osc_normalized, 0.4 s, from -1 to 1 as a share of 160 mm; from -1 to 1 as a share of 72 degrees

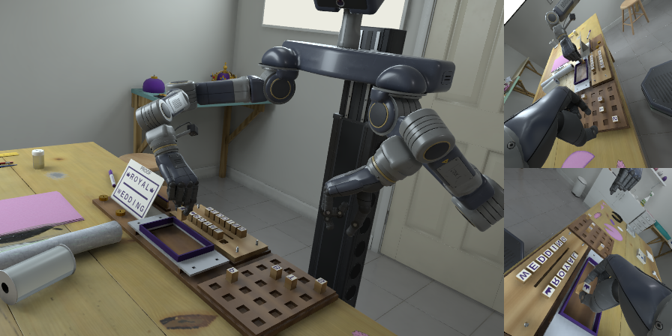R 519 -54 90, 0 -1 -100, -6 100 -1, 6, tips 15 32 124, 16 61 125, 7 45 65, -10 42 57, -22 41 52. L 416 330 185, 0 0 -100, -31 95 0, 13, tips 15 -27 124, 15 -67 126, 7 -44 74, -10 -40 66, -21 -39 59. Base. Camera 1062 742 530, -66 -69 -32, -74 66 10

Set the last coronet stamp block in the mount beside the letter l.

[-0.173, 0.318, 0.000, 0.002, 0.001, 0.593, 1.00, 0.000, 0.000, 0.000, 0.000, 0.000, 0.000, 0.000, 0.000, 0.000, 0.000, 0.000, 0.000, 0.000, 0.000, 0.000, 0.001, 0.002, -0.001, 0.000, 0.000, 0.000, 0.72, 0.000, 0.000, 0.000, 0.000, 0.000, 0.000, 0.000, 0.000, 0.000, 0.000, 0.000, 0.000, 0.000, 0.000, 0.000, 0.000, 0.000, 0.000]
